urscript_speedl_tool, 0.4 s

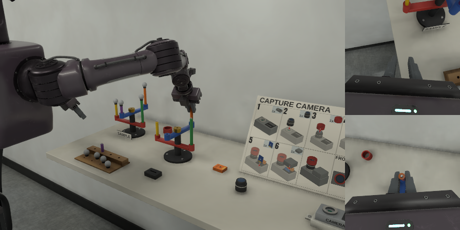R 68 450 1367, 23 82 53, 92 0 -40, 11. L -445 519 1526, 43 85 31, 59 0 -81, 25. Base. Camera 1483, -1 33 94, 100 3 0

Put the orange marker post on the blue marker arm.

speedl(in_tool([-0.001, 0.000, 0.000, 0.00, 0.00, 0.00]), a=5) # right
rq_move(197) # right
speedl(in_tool([0.000, 0.000, 0.000, 0.00, 0.00, 0.00]), a=5) # left
rq_move(196) # left
set_base([0.000, 0.000, 0.000])
